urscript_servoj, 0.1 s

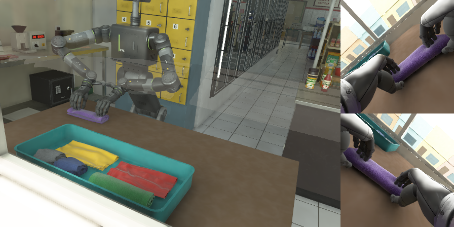R joints 78 31 -124 114 -6 -67 115, 446 -64 828, 34 11 -93, 91 20 36, 33, tips 15 23 124, 21 71 126, 4 71 126, -12 72 122, -27 74 109. L joints 51 38 -94 116 -11 -73 94, 435 85 828, 35 -6 -93, -93 7 -36, 33, tips 15 -22 124, 21 -71 125, 3 -71 126, -13 -71 121, -27 -73 109. Torso joints 334. Base. Camera 1576 1057 1463, -84 -39 -38, -46 89 9
servoj([1.3526, 0.5389, -2.1682, 1.9852, -0.1071, -1.1688, 2.0111]) # right
rq_move(166) # right
set_thumb([0.015, 0.023, 0.124]) # right
set_index([0.021, 0.071, 0.126]) # right
set_middle([0.004, 0.071, 0.126]) # right
set_ring([-0.012, 0.072, 0.122]) # right
set_little([-0.027, 0.074, 0.109]) # right
servoj([0.8939, 0.6693, -1.6492, 2.0323, -0.1921, -1.2820, 1.6492]) # left
rq_move(166) # left
set_thumb([0.015, -0.022, 0.124]) # left
set_index([0.021, -0.071, 0.125]) # left
set_middle([0.003, -0.071, 0.126]) # left
set_ring([-0.013, -0.071, 0.121]) # left
set_little([-0.027, -0.073, 0.109]) # left
set_torso([0.334])
set_base([0.000, 0.000, 0.0000])

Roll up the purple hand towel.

servoj([1.3525, 0.5370, -2.1670, 1.9789, -0.1037, -1.1633, 2.0104]) # right
rq_move(195) # right
set_thumb([0.015, 0.028, 0.124]) # right
set_index([0.021, 0.063, 0.125]) # right
set_middle([0.004, 0.065, 0.126]) # right
set_ring([-0.012, 0.067, 0.122]) # right
set_little([-0.027, 0.070, 0.109]) # right
servoj([0.8956, 0.6694, -1.6481, 2.0297, -0.1885, -1.2794, 1.6484]) # left
rq_move(192) # left
set_thumb([0.015, -0.027, 0.124]) # left
set_index([0.021, -0.066, 0.125]) # left
set_middle([0.004, -0.065, 0.126]) # left
set_ring([-0.013, -0.067, 0.121]) # left
set_little([-0.027, -0.068, 0.109]) # left
